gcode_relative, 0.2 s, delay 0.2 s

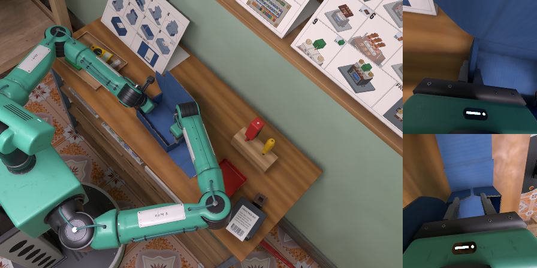R 584 -124 77, 1 1 -100, -100 0 -1, 51. L 599 88 28, 54 0 -84, -1 -100 0, 9. Base. Camera 79 -548 1446, 37 25 -89, 75 -65 13

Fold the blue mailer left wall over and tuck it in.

T1 G91 G1 X-0.3 Y0.1 Z0.2 A0.0 B0.0 C0.0 S53.7
T2 G91 G1 X0.5 Y0.4 Z-9.9 A-0.3 B-0.8 C-0.2 S7.5
